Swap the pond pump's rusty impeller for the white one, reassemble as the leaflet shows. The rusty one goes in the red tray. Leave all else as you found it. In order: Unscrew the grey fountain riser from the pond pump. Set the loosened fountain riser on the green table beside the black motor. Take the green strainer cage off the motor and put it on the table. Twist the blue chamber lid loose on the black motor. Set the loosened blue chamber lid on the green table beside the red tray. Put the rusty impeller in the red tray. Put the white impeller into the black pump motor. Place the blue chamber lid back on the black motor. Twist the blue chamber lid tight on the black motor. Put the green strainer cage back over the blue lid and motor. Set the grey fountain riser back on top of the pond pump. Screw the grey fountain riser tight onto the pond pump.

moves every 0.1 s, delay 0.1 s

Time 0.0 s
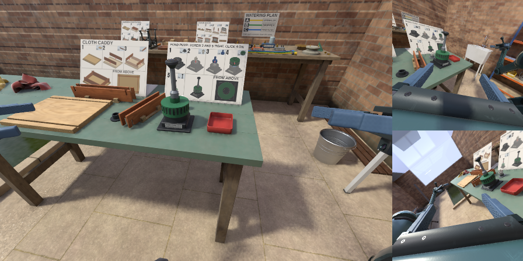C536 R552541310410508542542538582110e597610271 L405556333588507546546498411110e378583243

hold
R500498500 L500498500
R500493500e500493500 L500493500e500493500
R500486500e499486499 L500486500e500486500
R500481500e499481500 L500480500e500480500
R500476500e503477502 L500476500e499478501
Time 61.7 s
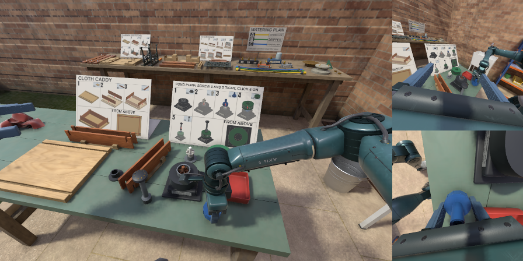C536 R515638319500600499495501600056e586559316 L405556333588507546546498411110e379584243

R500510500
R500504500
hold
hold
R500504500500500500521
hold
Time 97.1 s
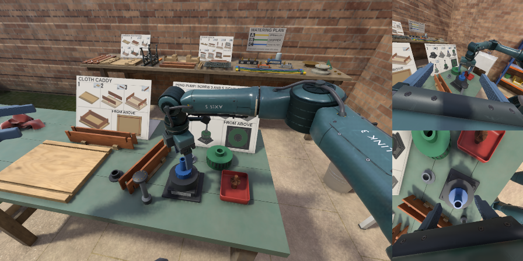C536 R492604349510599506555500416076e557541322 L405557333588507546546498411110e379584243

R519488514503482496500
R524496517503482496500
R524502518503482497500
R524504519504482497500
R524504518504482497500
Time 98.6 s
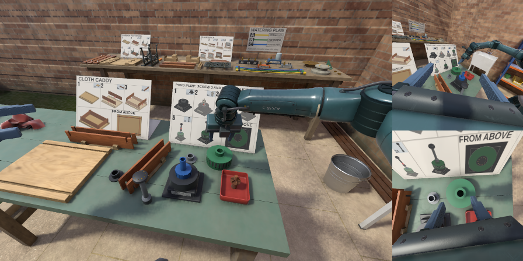C536 R526608376498592538600500505060e590542315 L405556333588507546547498412110e378584243

R503519504504488501500
R501513502502492501500
R500506500501496500500
hold
hold
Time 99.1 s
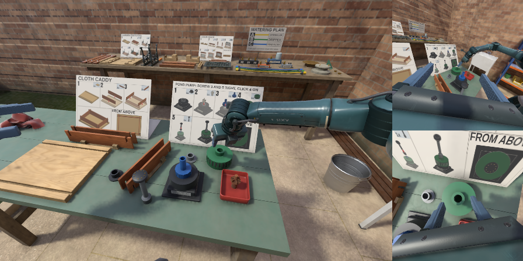C536 R527615377491590542598500522060e592546314 L405556333588507546546498411110e378584243

R500500500500500500500
R500501501
R499508503
R499516504
R499521505
R499522505
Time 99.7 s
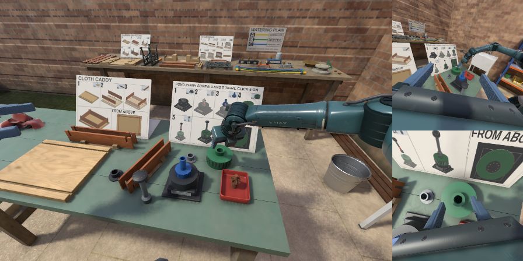C536 R527620379491590542598500522060e591549315 L405556333588507546547498411110e379584243

R499519504
R499514502
R500507501
hold
hold
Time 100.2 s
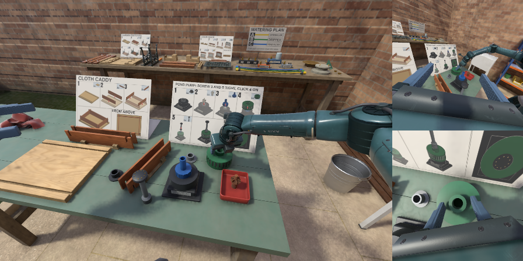C536 R527627380491590542598500522060e589552316 L405556333588507546546498411110e379584243

R500500500500500500465
hold
hold
hold
hold
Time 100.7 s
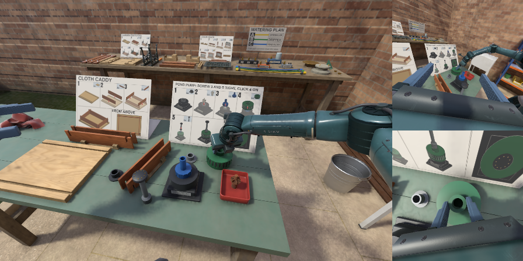C536 R527627380491590542598500522040e589552316 L405556333588507546546498411110e379584243

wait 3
R500497500
R500491500
R499476500500498500500
R498462499500495500500
R495453496500494500500e506477497
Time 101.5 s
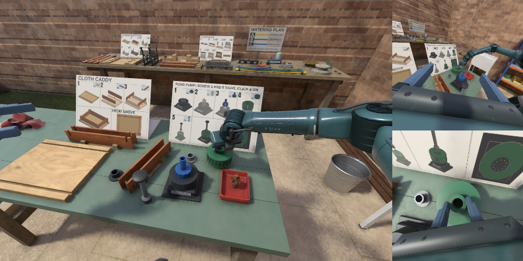C536 R526620380490590542597500524039e591548315 L405556333588507546546498411110e379584243

R490453491500494500500e504476497
R483456486500494500500e501480498
R476461481500493500500e496483500
R471467476500493500500e493483501
R468472473499494500500
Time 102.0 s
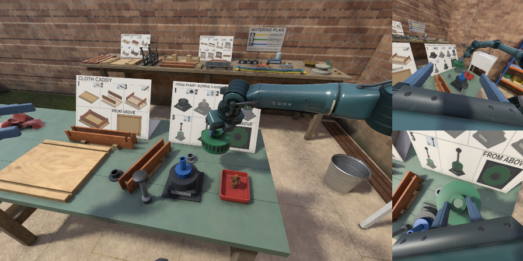C536 R518596373485590540593499536039e590537314 L405556333588507546546498411110e378584243

R466475472499494500500
R465476471500494501500
R465477470500493501500
R466481470500493500500
R470497474500494500500
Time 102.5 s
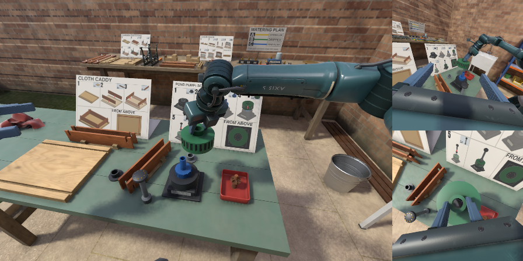C536 R499583357480590538588500547039e581530317 L405556333588507546546498411110e378584243

R475514479500495500500e484500505
R485522488500496500500
R494519495500497500500
R499511499
hold
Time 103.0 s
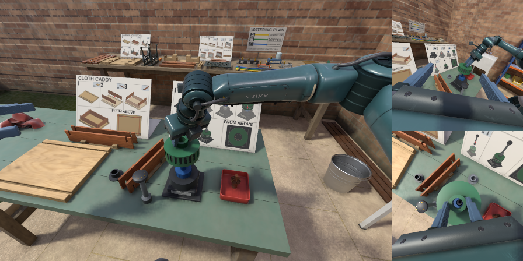C536 R490590349477590536584500554039e577532319 L405556333588507546546498411110e378583243

R501500500
hold
R500501500
R500510500
R500520499
R501525498
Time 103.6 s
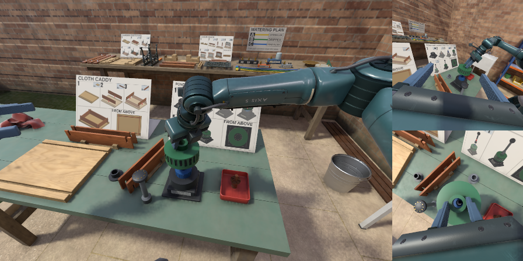C536 R490593349477590536584500554039e577534319 L405556333588507546546498411110e378583243

R501524499
R500518499
R500512500
R500506500
hold
